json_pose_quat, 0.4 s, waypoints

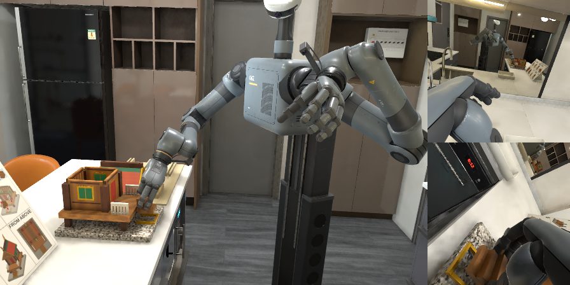R 543 21 1003, 36 -18 -92, 44 90 -1, 42, tips 16 16 124, 26 74 125, 6 74 124, -13 42 57. L 330 493 1362, 75 -3 -66, -15 -98 -13, 96, tips 17 13 122, 29 -106 123, 6 -107 125, -18 -107 121. Base. Camera 734 1045 1493, -37 -89 -27, -93 37 3
{"right": {"position": [0.543, 0.021, 1.003], "rotation": [0.200, 0.221, 0.953, -0.050], "gripper": 0.042, "thumb": [0.016, 0.016, 0.124], "index": [0.026, 0.074, 0.125], "middle": [0.006, 0.074, 0.124], "ring": [-0.013, 0.042, 0.057]}, "left": {"position": [0.330, 0.493, 1.362], "rotation": [0.027, -0.905, 0.094, -0.413], "gripper": 0.096, "thumb": [0.017, 0.013, 0.122], "index": [0.029, -0.106, 0.123], "middle": [0.006, -0.107, 0.125], "ring": [-0.018, -0.107, 0.121]}, "base": [0.000, 0.000, 0.000]}

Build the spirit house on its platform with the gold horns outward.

{"right": {"position": [0.543, 0.020, 0.984], "rotation": [0.201, 0.222, 0.953, -0.048], "gripper": 0.027, "thumb": [0.021, 0.053, 0.112], "index": [0.024, 0.055, 0.120], "middle": [0.006, 0.056, 0.118], "ring": [-0.013, 0.041, 0.058]}, "left": {"position": [0.330, 0.492, 1.362]}}
